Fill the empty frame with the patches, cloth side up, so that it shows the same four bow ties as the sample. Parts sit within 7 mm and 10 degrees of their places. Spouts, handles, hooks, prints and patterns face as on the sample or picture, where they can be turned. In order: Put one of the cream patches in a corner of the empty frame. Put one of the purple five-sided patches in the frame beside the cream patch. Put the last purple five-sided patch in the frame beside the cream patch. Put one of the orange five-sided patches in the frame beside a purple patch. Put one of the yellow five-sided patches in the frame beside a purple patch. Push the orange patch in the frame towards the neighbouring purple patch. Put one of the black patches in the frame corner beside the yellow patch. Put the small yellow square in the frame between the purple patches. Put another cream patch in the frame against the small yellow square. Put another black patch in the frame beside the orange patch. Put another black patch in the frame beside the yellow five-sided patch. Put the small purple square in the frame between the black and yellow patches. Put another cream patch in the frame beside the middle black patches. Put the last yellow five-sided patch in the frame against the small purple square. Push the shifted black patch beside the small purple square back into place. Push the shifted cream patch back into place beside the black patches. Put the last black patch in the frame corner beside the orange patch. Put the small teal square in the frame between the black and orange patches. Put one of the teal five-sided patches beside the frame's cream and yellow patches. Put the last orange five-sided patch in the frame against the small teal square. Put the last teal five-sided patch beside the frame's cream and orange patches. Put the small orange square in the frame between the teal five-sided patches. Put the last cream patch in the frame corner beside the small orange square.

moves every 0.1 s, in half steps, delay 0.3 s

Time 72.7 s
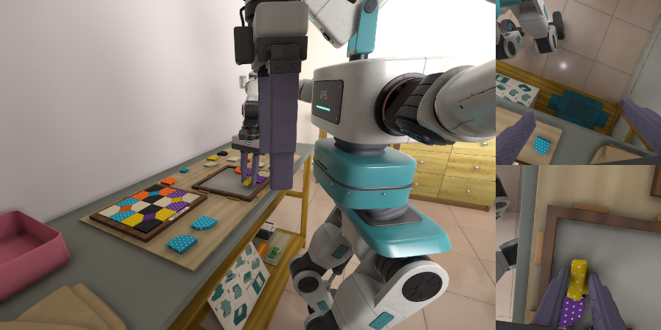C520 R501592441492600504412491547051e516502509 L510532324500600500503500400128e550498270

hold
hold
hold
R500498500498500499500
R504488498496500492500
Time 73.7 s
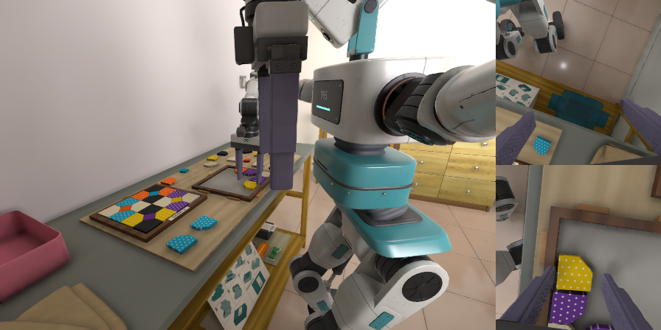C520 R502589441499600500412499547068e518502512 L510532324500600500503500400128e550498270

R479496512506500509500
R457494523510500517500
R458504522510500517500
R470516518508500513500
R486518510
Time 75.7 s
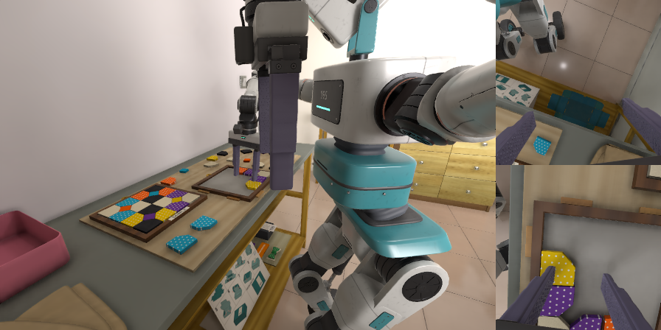C520 R499588444493600504414492550068e519500512 L510532324500600500503500400128e550498270

R496494512500500497482
R494486530
R487484552500498497500
R484488572498496496500
R481496589499498494500
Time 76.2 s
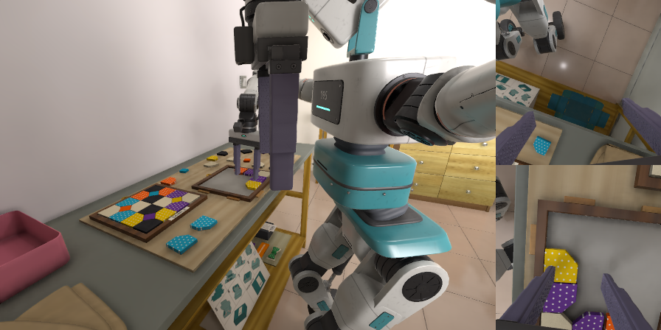C520 R498586447494600503414493551068e522500515 L510532324500600500503500400128e550498270

R479502595499498494500
R480508591499496494500
R482512581498496496500e550516530
R487516560500498497500e532508518
R491516537
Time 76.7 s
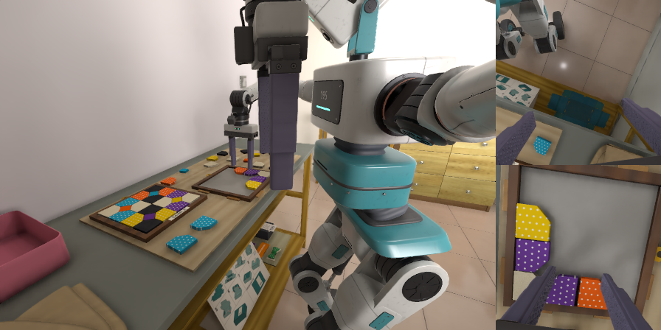C520 R493585470499600501412499548050e539506529 L510532324500600500503500400128e550498270

R494510518
hold
R500502500
hold
hold
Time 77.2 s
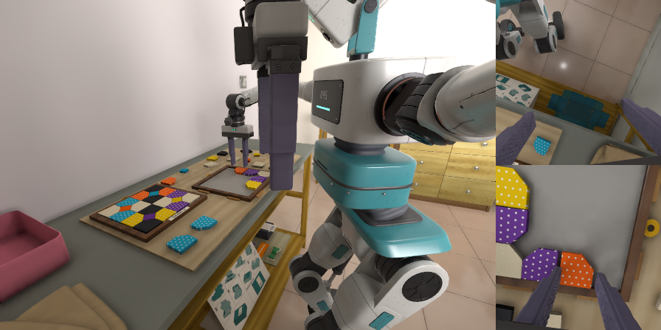C520 R491588479501600500412501547050e543508532 L510532324500600500503500400128e550498270

hold
R481498506505500511500
R465498515509500519500
R467508516509498519500
R475518511507500515500
R487518505
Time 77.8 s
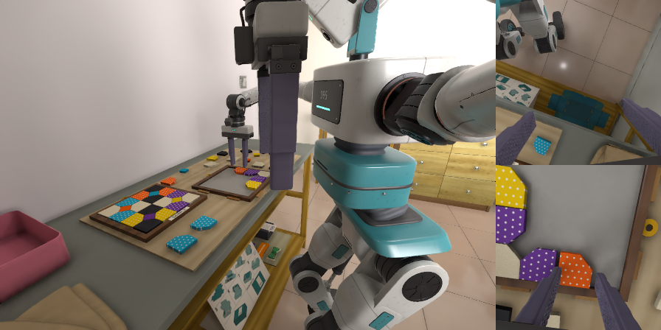C520 R489589480495600503412495547050e543508531 L510532324500600500503500400128e550498270

R497512500
R504506498500498500500
R505502496
R505502496500498500500
R505500496
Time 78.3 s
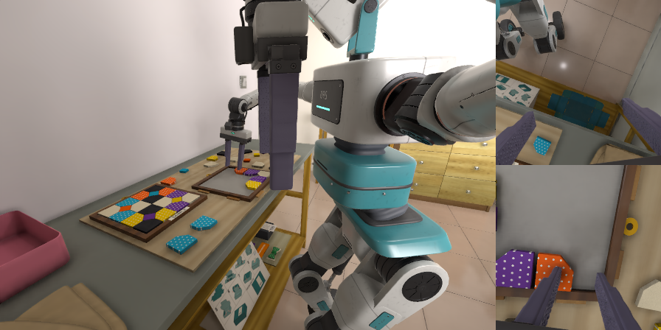C520 R484592482487599507412486546050e543509531 L510532324500600500503500400128e550498270

hold
R502496501
R503488500498500499500
R508482496498500496500
R516484492496500492500
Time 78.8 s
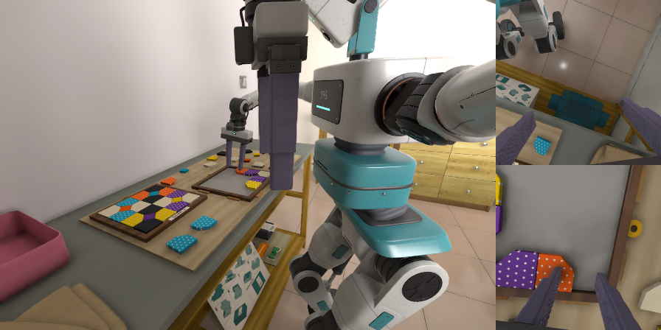C520 R485592481487599507412486545050e544509532 L510532324500600500503500400128e550498270

R521486488495500489500
R516492492
R507498497500500497500
hold
hold
